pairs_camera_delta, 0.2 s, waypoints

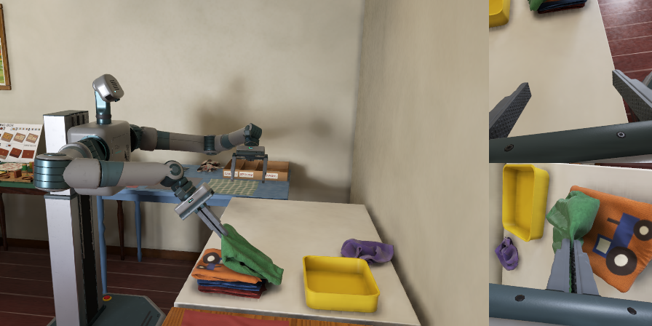R -70 229 1336, 65 75 9, -76 63 18, 4. L 15 71 1825, -10 85 -53, -99 -5 11, 127. Base. Camera 1472, 2 -97 -22

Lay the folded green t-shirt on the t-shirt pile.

R: position x=-27 y=+24 z=+8 rotation rx=+0.0 ry=+0.7 rz=-2.9 grip=-4 | L: position x=+0 y=+0 z=+0 | base forward=+0 left=+0 turn_left=+0.0
